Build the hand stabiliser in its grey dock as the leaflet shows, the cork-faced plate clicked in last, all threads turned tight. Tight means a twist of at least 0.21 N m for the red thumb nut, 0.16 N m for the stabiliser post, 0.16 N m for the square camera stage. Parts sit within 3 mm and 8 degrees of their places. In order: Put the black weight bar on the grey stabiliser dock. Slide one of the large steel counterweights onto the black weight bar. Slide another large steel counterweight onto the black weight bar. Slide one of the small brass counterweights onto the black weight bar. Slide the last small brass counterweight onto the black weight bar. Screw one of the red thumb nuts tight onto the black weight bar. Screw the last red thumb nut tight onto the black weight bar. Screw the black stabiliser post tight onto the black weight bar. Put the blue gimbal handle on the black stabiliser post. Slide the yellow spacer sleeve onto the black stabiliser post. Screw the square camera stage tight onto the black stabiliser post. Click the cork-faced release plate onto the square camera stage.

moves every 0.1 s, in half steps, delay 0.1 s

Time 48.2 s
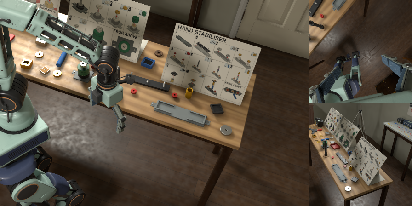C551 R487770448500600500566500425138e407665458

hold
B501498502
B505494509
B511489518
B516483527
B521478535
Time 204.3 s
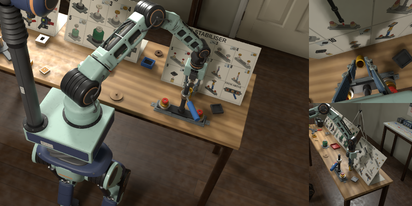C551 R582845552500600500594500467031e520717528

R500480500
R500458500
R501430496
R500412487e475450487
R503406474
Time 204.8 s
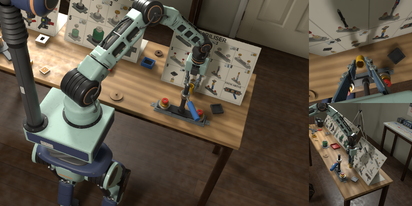C551 R582834551501600500594500467031e517712526

R505408461
R503410449
R500410446
R495412449
R491412450
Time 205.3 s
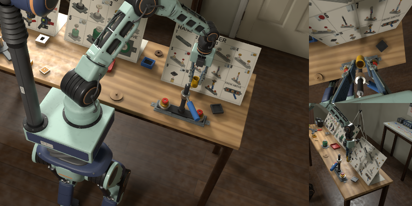C551 R582809540501600501594500467031e510696517

R482410453
R474412456
R467418462
R463424469
R467444474
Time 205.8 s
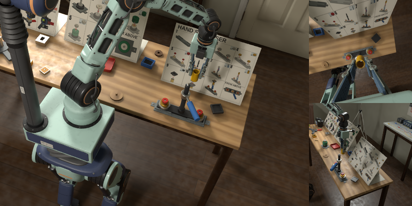C551 R576786528501600501594500467031e500681505

R475470480
R482508489
R488538493
R495544497
R499534498
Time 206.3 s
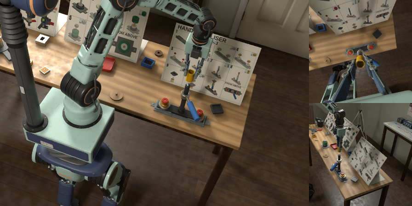C551 R570786524500600500594500467031e494677501

R500518500
hold
R500500500
hold
hold
R501514502e503508511
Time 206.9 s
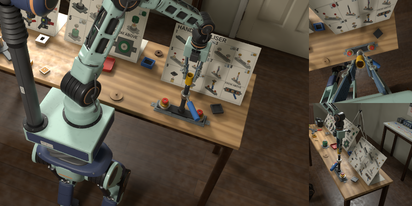C551 R570789524500600500594500467031e495678502

R502528501e507512517
R501530502
R500520500
hold
hold
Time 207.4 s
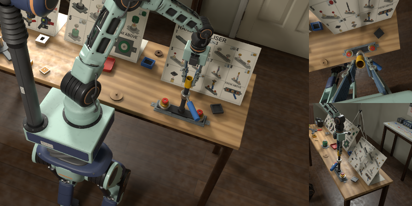C551 R571794524500600500594500467031e497680504

R500500500
hold
R500502500
R500512500
R500526500
R500540500
R500544500
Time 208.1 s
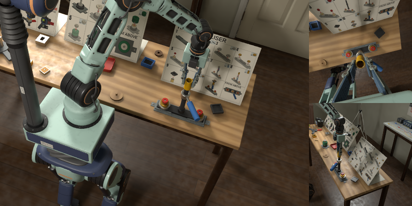C551 R571799524500600500594500467031e498681505

R500538500
R500526500
R500512500
R500504500500500500512
R500502500
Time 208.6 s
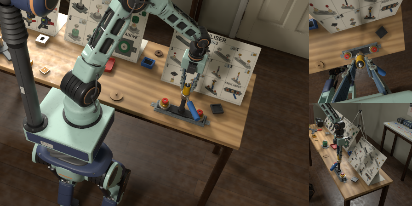C551 R571806524500600500594500467031e501684508

hold
hold
hold
hold
R500478500
R500454500500500500527
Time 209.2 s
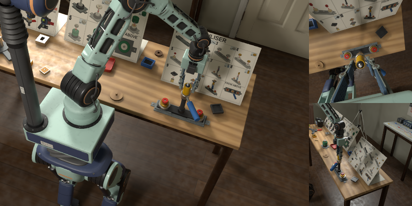C551 R571806524500600500594500467043e502684508

R502440501
R509444508500498500500
R525478526500494500500
R540516542500488500500
R554550553498482501500
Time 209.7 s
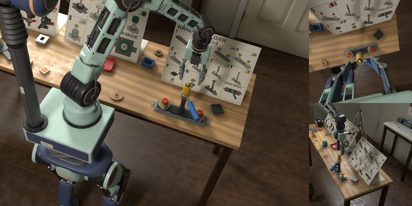C551 R573794526501600500595500469070e499681505

R562566554500478500500
R570574546502476499500
R575576534502474499500
R578578516502472499500
R579578499501472498500
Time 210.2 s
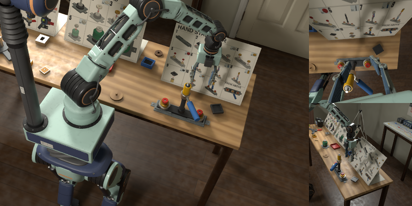C551 R590811539499600499599501489070e517699515

R581574477501474498500
R579572465501476498500
R570572462501480498500
R557570468501484498500e543572485
R536560481501490498500
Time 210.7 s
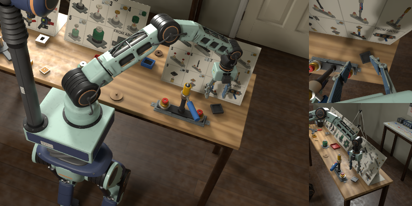C551 R610831534499600499599501512070e535722512

R516542491501494498500
R503520497
R500506500
hold
R500500500
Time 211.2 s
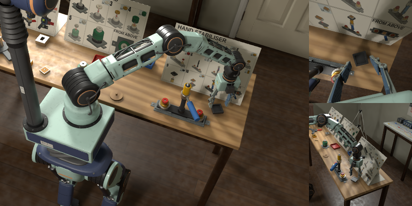C551 R615840531500600500598500517070e539730511

hold
hold
hold
R500518500
R500536500500500500495
R500540500
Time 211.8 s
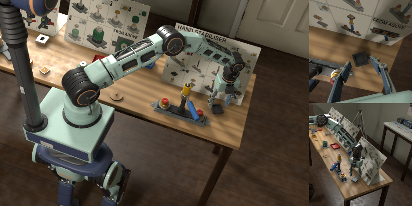C551 R615843531500600500598500517070e539731511

R500530500
R502516499
hold
hold
R500498500500500500460
R500500500500500500460
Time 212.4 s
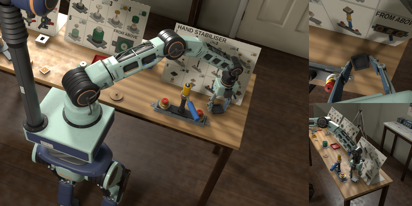C551 R615848531500600500598500517065e541736511

R500500500500500500460
R500500500500500500460
R500500500500500500490
R500500500500500500490
R500500500500500500490
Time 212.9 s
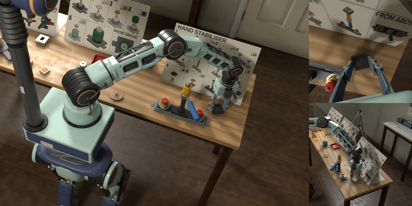C551 R615848531500600500598500517053e541736511

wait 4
R498478499500498500500
R497452497500494500500
R488422493500484500500
R473406485500474500500
R455400476500464500500
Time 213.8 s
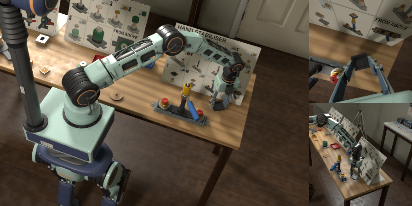C551 R614839530500600500597500523053e539727510

R440408468500458500500
R434416468499454502500
R433416472499452502500e444412473
R431414479499448502500
R429414486499448502500
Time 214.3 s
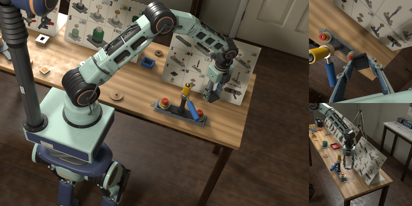C551 R599814523501600501581499558053e525699503

R429414494499450502500
R430416503499454502500
R430420509498458501500
R433432514500464500500
R445462512501474502500
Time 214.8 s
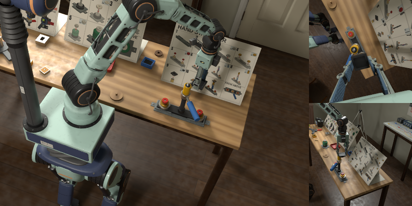C551 R580792522501600500548499588053e506680494

R461496508499482502500
R479522506499490502500
R491530505501494502500
R498522501
R500508500500498500500
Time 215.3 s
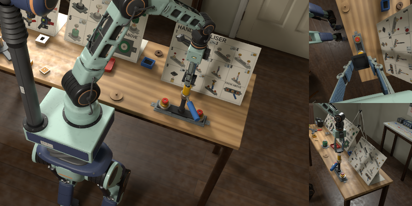C551 R570791524500600500534500594053e501677492

hold
R500498500
hold
hold
hold
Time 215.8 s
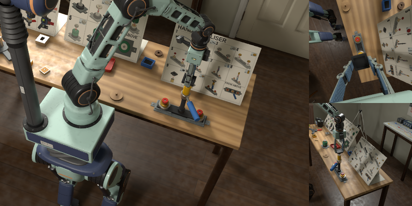C551 R570792524500600500533500594053e501677492

R502502501
R502506501500502500500
R502506501
R500504500
R500506500
R500510500
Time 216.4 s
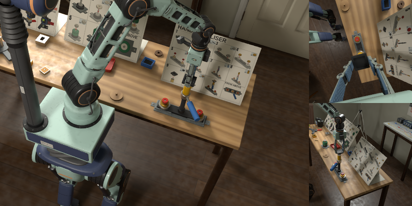C551 R571793524500600500534500594053e502678493

R500512500
R500510500
R500506500
hold
hold
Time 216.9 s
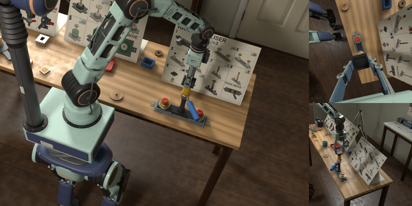C551 R571795524500600500534500594053e503678493

R500504500500546500500
R500504500500592500500
R500504500500610500500
R499504498500612500500
R500504500500612500500e485504527
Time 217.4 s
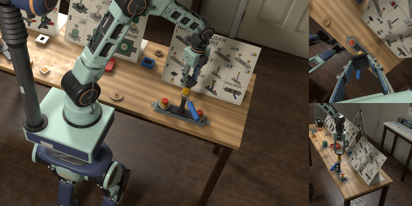C551 R571795524500600500583500556053e502678496

R500504500500612500500
R500504500500612500500
R499504498500612500500
R500504500500612500500
R502504499500612500500
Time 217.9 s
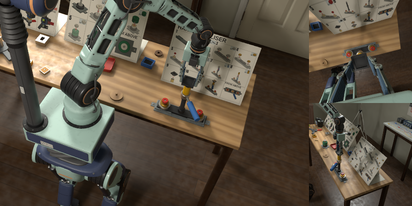C551 R571795524500600500591500458053e498679502

R502504499500614500500
R502504499500612500500
R501504498500612500500e488512535
R501504498500612500500
R502504499501612502500
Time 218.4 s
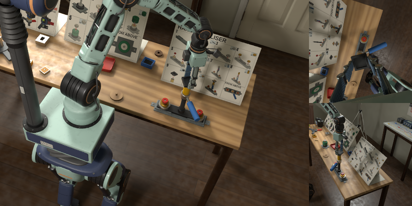C551 R571795524500600500509500400053e495681510

R501504498501612502500
R501504498500612500500
R501504498500612500500
R501504498501614502500e489526541
R501504498501612502500
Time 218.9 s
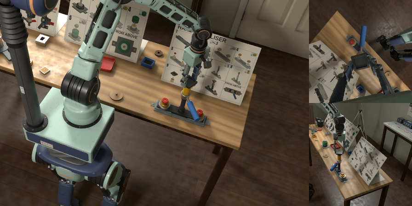C551 R571795524500600500419500441053e492685518

R502504499498610501500
R501504498498606501533
R501504498500566500500
R500502500500524500500
hold
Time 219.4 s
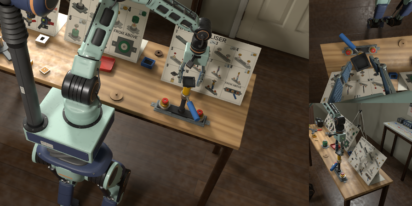C551 R571796524500600500402500518073e489692527

hold
hold
R500500500500492500500
R500500500500452500500
R499500498500410500500
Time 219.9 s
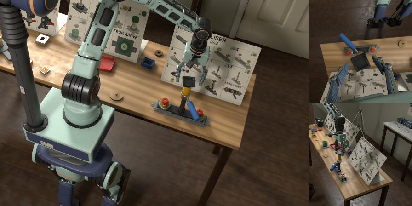C551 R571796524500600500401500512086e489692527

R500498500500390500500
R500498500500386500500e512478465
R500500500500384500500
R500500500500386500500
R500498500500384500500
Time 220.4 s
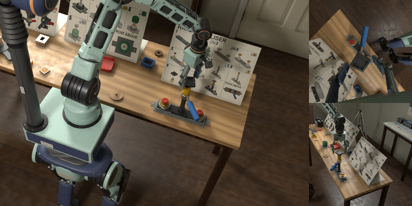C551 R571796524500600500439500421086e492685518

R500498500500386500500
R500500500500388500500
R500500500500388500500
R500500500500386500500e511492476
R500500500500386500500
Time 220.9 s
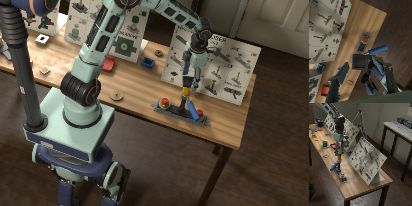C551 R571795524500600500540500409086e496681508

R500500500500388500500
R500498500500386500500
R500500500500386500500
R500500500500386500500
R500500500500388500500
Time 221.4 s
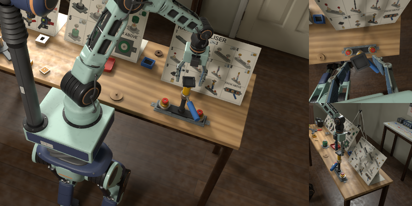C551 R571795524500600500600500491086e499679501

R500500500500386500500
R500500500500384500500
R500500500500384500500
R500498500500386500500e507498483
R500498500500394500460
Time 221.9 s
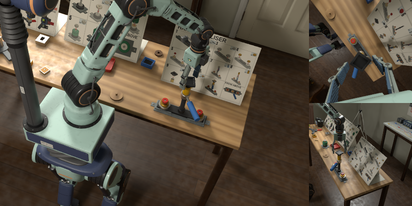C551 R571795524500600500555500583086e502678495

R500500500500434500460
R500500500500476500460
R500500500500496500460
R500500500500500500460
R499502498500502500490
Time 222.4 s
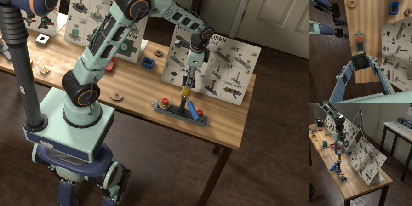C551 R571795524500600500517500598055e503678493

R499502498500502500490
R498502501500500500490
hold
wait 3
R499502498501548502500
R499502498501596502500
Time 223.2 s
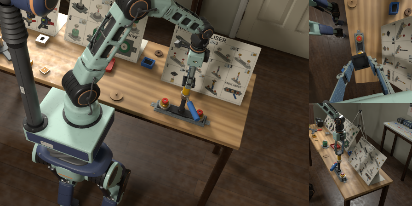C551 R571795524500600500518500598053e503678493

R500502500500614500500
R500502500500616500500
R500502500500614500500
R500502500500614500500
R500502500498614501500e488506531
